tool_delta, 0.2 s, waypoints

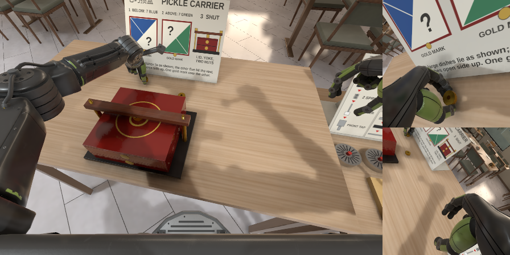R 366 287 275, 1 100 0, -38 0 93, 47, tips 15 16 124, 24 78 125, 6 78 125, -10 40 66, -21 39 59. L -213 489 606, 0 100 -1, 32 0 -95, 21, tips 15 -27 124, 24 -65 126, 6 -61 125, -10 -40 62, -20 -39 55. Base. Head 0 55. Camera 504, 0 82 57, 100 0 0

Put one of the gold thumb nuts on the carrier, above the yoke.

R500500500500500500500t500500500i500500500m500500500r500500500l500500499 L496504495500500500485t501489497i499506498m500505498r500500497l500500499 B500500500
